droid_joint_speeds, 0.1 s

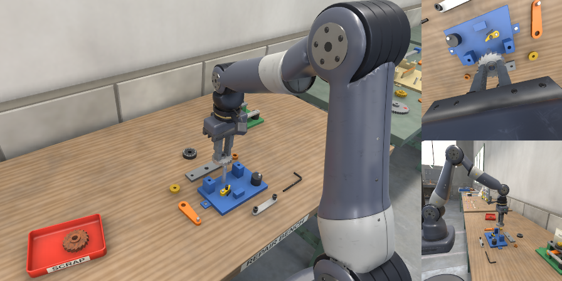R joints 9 29 87 0 64 -10, 494 -69 123, 0 0 -100, -1 100 0, 23. Torso joints 484. Base. Camera 14 365 641, 63 -51 -59, -60 -80 5

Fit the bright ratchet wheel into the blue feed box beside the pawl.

[0.03, -0.01, 0.03, 0.00, -0.02, -0.03, 1.00, 0.000, 0.000, 0.000, 0.00]
